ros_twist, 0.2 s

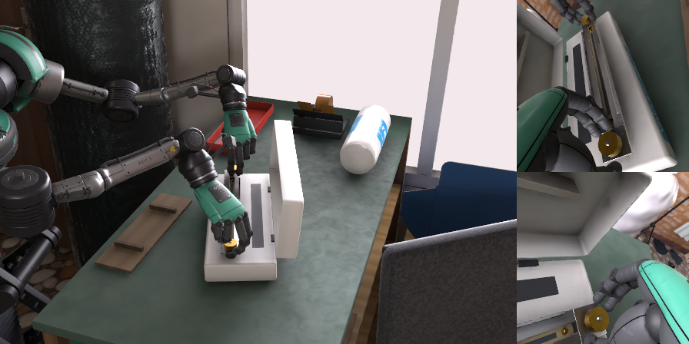R 650 -93 86, -1 -1 -100, 82 -58 0, 34, tips 14 22 124, 24 71 125, 6 71 125, -10 42 59, -22 41 53. L 602 217 87, -1 0 -100, -33 94 1, 36, tips 15 -22 124, 24 -73 125, 6 -73 125, -10 -42 59, -22 -41 54. Base. Camera 854 -1092 847, -12 85 -50, 99 14 -1

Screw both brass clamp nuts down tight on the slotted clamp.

right_twist: {linear: {x: 0.005, y: 0.003, z: 0.002}, angular: {x: 0.01, y: 0.00, z: 2.11}}
right_gripper: {position: 0.035}
right_thumb: {thumb_x: 0.000, thumb_y: 0.000, thumb_z: 0.000}
right_index: {index_x: 0.000, index_y: 0.000, index_z: 0.000}
right_middle: {middle_x: 0.000, middle_y: 0.000, middle_z: 0.000}
right_ring: {ring_x: 0.000, ring_y: -0.004, ring_z: 0.008}
right_little: {little_x: 0.000, little_y: -0.004, little_z: 0.007}
left_twist: {linear: {x: -0.004, y: 0.002, z: 0.001}, angular: {x: 0.02, y: 0.02, z: 2.09}}
left_gripper: {position: 0.036}
left_thumb: {thumb_x: 0.000, thumb_y: 0.000, thumb_z: 0.000}
left_index: {index_x: -0.002, index_y: 0.005, index_z: 0.002}
left_middle: {middle_x: 0.003, middle_y: 0.010, middle_z: 0.001}
left_ring: {ring_x: 0.000, ring_y: 0.004, ring_z: 0.009}
left_little: {little_x: -0.001, little_y: 0.002, little_z: 0.007}
cmd_vel: {linear: {x: 0.000, y: 0.000}, angular: {z: 0.00}}
